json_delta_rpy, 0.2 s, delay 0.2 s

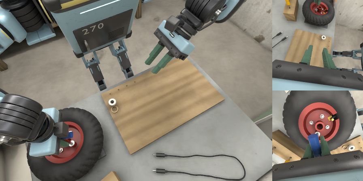R 473 -303 138, 0 0 -100, -94 34 0, 17. L 426 38 234, 0 -67 -74, -100 0 0, 30. Base. Camera 675 -144 620, -44 21 -87, 48 87 -3

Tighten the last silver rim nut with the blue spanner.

{"right": {"grip": 0.53}}
